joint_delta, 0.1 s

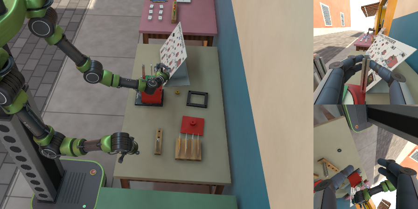R joints 5 10 103 27 -100 -155, 481 -131 277, -42 57 -71, -85 2 52, 55, tips 0 -37 145, 12 35 146, -12 36 146. L joints 8 24 50 -96 -47 -160, 631 521 244, -10 99 -13, 100 10 -1, 9, tips 0 14 144, 12 -12 146, -12 -12 146. Torso joints 752. Base. Camera 734 -999 1538, -6 67 -74, 100 9 0

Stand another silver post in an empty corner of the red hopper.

R500499496500504498501t500500500i500500500m500500500 L500496517511501483491t500474486i500527485m500527485 T495 B500500500
